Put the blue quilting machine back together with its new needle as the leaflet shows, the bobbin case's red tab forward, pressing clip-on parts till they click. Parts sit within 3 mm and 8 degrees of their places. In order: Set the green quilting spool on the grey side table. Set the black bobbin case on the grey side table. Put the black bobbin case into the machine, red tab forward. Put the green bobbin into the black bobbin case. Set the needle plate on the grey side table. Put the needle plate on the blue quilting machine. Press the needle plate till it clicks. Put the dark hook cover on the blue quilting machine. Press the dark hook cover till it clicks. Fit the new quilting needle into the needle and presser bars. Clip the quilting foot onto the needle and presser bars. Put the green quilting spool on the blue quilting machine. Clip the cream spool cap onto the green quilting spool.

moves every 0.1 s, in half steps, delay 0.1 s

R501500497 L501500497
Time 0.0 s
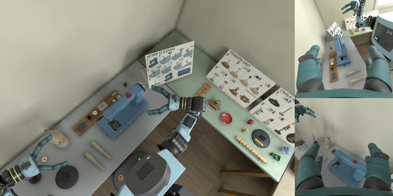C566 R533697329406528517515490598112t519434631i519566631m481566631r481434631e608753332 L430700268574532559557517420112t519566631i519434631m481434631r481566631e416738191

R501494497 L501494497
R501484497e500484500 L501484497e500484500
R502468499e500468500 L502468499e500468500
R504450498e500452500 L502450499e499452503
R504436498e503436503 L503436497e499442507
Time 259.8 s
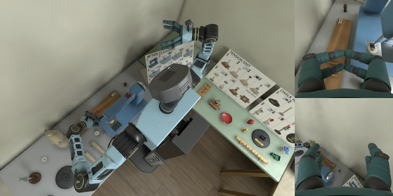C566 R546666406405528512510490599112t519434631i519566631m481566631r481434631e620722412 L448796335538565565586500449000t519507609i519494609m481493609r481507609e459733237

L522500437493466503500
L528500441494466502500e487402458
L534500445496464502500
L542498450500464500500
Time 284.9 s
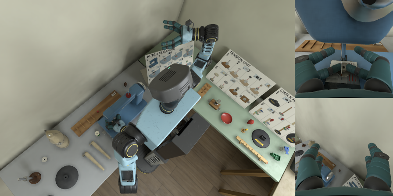C566 R546666406405528513510490599112t519434631i519566631m481566631r481434631e620722412 L471802333427530561564500577042t519531626i519473619m481488608r481512607e508750232

L506498493
L506498493
L506498493
L504498494
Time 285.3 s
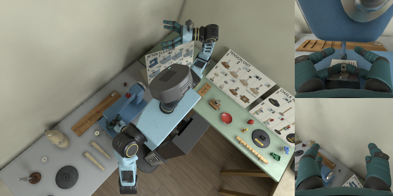C566 R546666406405528513510490599112t519434631i519566631m481566631r481434631e620722412 L472801333427530561564500577042t519531626i519473619m481488608r481512607e508749232

hold
hold
hold
hold
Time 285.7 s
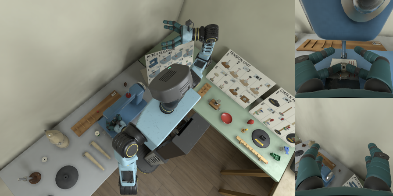C566 R546666406405528513510490599112t519434631i519566631m481566631r481434631e620722412 L473801332427530561564500577042t519531626i519473619m481488608r481512607e508749231

hold
hold
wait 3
L502500495502502499500
L506500493
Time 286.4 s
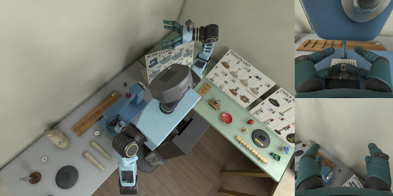C566 R546666406405528513510490599112t519434631i519566631m481566631r481434631e620722412 L473801332427530561564500577042t519531626i519473619m481488608r481512607e508749231

L509500490502504499500
L511500489500506500500
L511500489500506500500
L511500489500506500500
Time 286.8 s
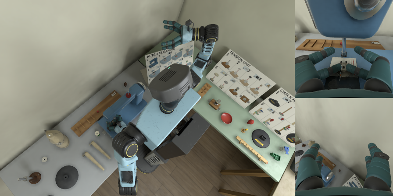C566 R546666406405528513510490599112t519434631i519566631m481566631r481434631e620722412 L474801331428530563566499575042t519531626i519473619m481488608r481512607e507747229

L511500489500506500500
L511500489500506500500
L507498491
L504496494
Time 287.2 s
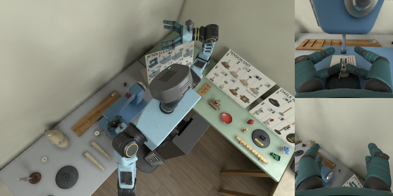C566 R546666406405528513510490599112t519434631i519566631m481566631r481434631e620722412 L476801329431530565568499573042t519531626i519473619m481488608r481512607e506746228

L501494497
L499492498
hold
hold
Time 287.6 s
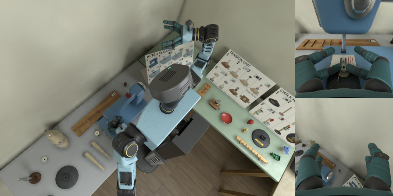C566 R546666406405528513510490599112t519434631i519566631m481566631r481434631e620722412 L477800329431530566569499573042t519531626i519473619m481488608r481512607e506745227

hold
hold
hold
hold
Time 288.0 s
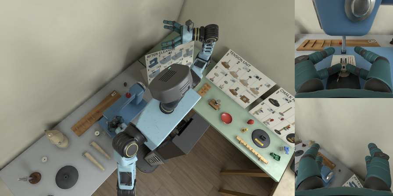C566 R546666406405528513510490599112t519434631i519566631m481566631r481434631e620722412 L476800329431530566569499573042t519531626i519473619m481488608r481512607e506745227

hold
hold
hold
L498500501
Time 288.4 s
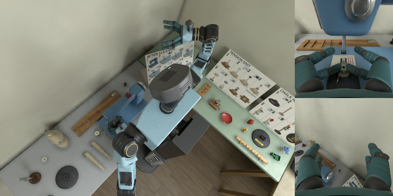C566 R546666406405528513510490599112t519434631i519566631m481566631r481434631e620722412 L476800329431530566569499573042t519531626i519473619m481488608r481512607e506745227

L496502502
L494502502
L493502503
L493502503
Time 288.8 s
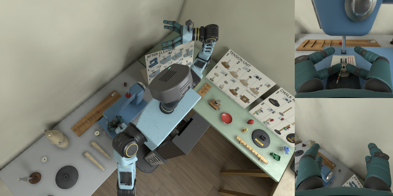C566 R546666406405528513510490599112t519434631i519566631m481566631r481434631e620722412 L476800329431530566569500573042t519531626i519473619m481488608r481512607e506746227

L493502505
L493502505
L494502502
L494502502
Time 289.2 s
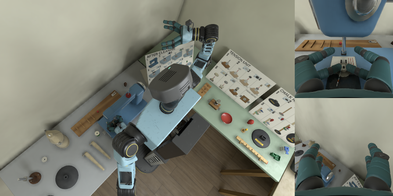C566 R546666406405528513510490599112t519434631i519566631m481566631r481434631e620722412 L475801330431530566569499573042t519531626i519473619m481488608r481512607e506746228

L494502502
L495504504
L495504504
L495504504
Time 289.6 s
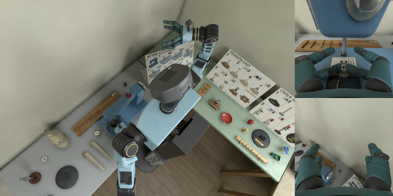C566 R546666406405528513510490599112t519434631i519566631m481566631r481434631e620722412 L474801331431530566569499573042t519531626i519473619m481488608r481512607e506747229

hold
L496502502
hold
hold
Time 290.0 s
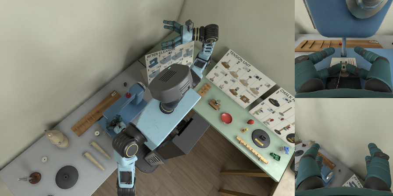C566 R546666406405528513510490599112t519434631i519566631m481566631r481434631e620722412 L474802332431530566569500573042t519531626i519473619m481488608r481512607e506747229

hold
hold
hold
hold
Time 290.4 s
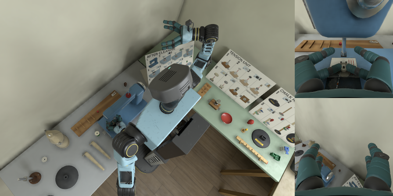C566 R546666406405528513510490599112t519434631i519566631m481566631r481434631e620722412 L474802332431530566569499573042t519531626i519473619m481488608r481512607e506747229

hold
hold
hold
hold
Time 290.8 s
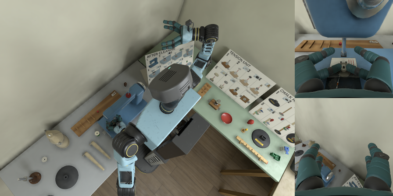C566 R546666406405528513510490599112t519434631i519566631m481566631r481434631e620722412 L474802332431530566569499573042t519531626i519473619m481488608r481512607e506747229

L498500501
L496500502
L493500505
L493500503
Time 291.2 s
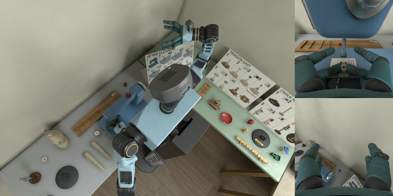C566 R546666406405528513510490599112t519434631i519566631m481566631r481434631e620722412 L473802332431530566569499573042t519531626i519473619m481488608r481512607e506748229

L491500504
L493500503
L493500503
L493500505
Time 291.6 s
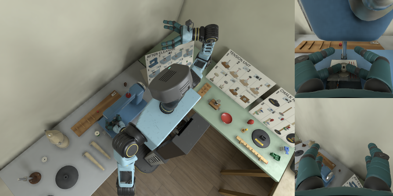C566 R546666406405528513510490599112t519434631i519566631m481566631r481434631e620722412 L472802333431530566569499573042t519531626i519473619m481488608r481512607e505748230

L493500503e491504504
L493500503
L494500502
hold
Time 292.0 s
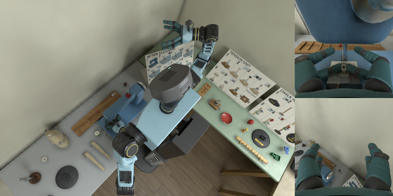C566 R546666406405528513510490599112t519434631i519566631m481566631r481434631e620722412 L471802334431530566569500573042t519531626i519473619m481488608r481512607e505748230

hold
hold
hold
hold
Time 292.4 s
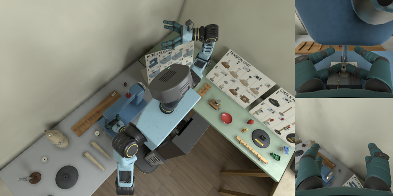C566 R546666406405528513510490599112t519434631i519566631m481566631r481434631e620722412 L471802334431530566569500573042t519531626i519473619m481488608r481512607e504749231

hold
hold
hold
L502500495
